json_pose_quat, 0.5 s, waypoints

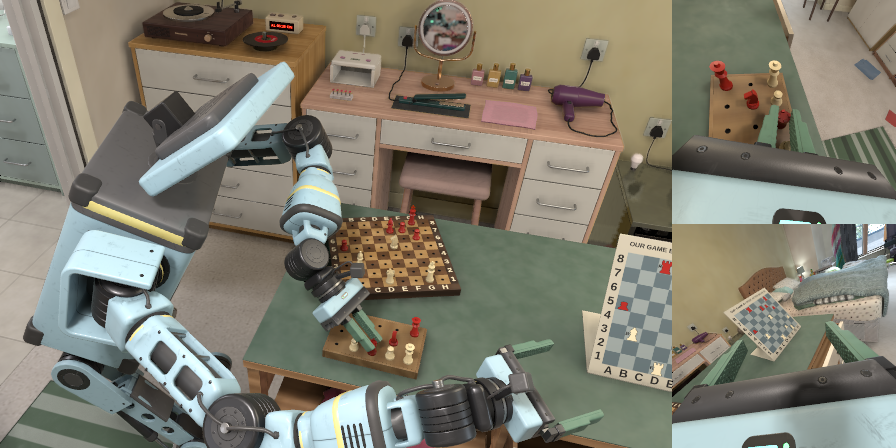R 787 -453 1169, 93 35 -8, 34 -93 -15, 110. L 520 -219 981, 64 -47 -61, -59 -81 1, 17. Base. Camera 431 -981 1848, 1 80 -60, 100 0 2
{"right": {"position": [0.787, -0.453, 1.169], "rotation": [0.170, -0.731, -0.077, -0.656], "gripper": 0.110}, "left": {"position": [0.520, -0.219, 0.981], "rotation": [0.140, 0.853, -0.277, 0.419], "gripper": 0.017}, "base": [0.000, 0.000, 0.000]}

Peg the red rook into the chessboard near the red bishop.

{"right": {"position": [0.787, -0.453, 1.168]}, "left": {"position": [0.520, -0.211, 1.002], "gripper": 0.000}}
